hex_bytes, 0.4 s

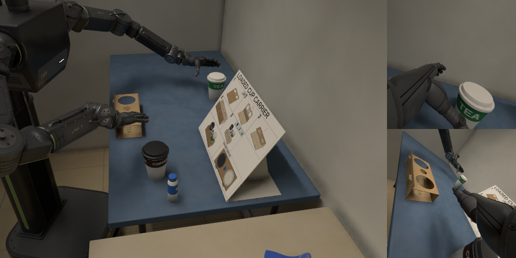R -207 673 924, 11 98 17, 52 -21 83, 25, tips 47 87 63, 23 120 81, 4 129 85, -15 122 81, -33 101 74. L 102 672 1458, 59 46 -66, -79 19 -58, 81, tips 13 31 89, 17 -110 90, 3 -111 91, -10 -111 88, -26 -106 69. Base. Camera 1550, 2 57 82, 100 -4 0

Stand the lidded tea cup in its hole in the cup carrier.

800800800800800800AEE8008008008008008008008008008008008008008008007FE8068258008008000008007EC81480381481080081481380081480D80480D814800800800
